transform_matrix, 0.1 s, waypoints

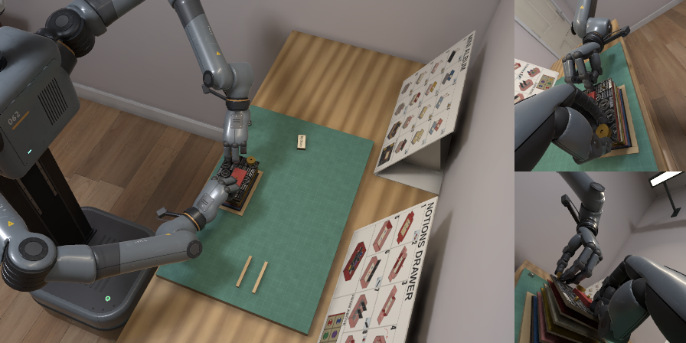R 570 111 91, 27 76 -59, 20 55 81, 0, tips 23 44 80, 23 37 118, 6 44 75, -13 41 66. L 530 216 95, 0 1 -100, -36 93 1, 17, tips 17 -30 123, 25 -65 125, 6 -63 125, -14 -43 57. Base. Camera 921 -566 1205, -22 55 -81, 93 38 0
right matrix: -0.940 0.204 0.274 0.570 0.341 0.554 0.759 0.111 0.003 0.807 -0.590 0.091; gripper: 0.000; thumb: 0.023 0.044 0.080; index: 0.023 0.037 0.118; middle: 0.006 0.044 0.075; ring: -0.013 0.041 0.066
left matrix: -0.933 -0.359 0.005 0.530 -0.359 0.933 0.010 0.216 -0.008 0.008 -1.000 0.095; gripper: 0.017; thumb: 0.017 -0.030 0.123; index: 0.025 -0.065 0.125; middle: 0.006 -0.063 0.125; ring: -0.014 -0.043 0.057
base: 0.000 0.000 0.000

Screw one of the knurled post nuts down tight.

right matrix: -0.939 0.206 0.277 0.570 0.345 0.553 0.758 0.117 0.003 0.807 -0.590 0.089; gripper: 0.001; thumb: 0.023 0.045 0.080; index: 0.024 0.047 0.123
left matrix: -0.892 0.452 0.001 0.530 0.452 0.892 0.011 0.218 0.004 0.010 -1.000 0.093; gripper: 0.002; thumb: 0.018 -0.034 0.122; index: 0.025 -0.060 0.124; middle: 0.006 -0.060 0.124; ring: -0.013 -0.043 0.057
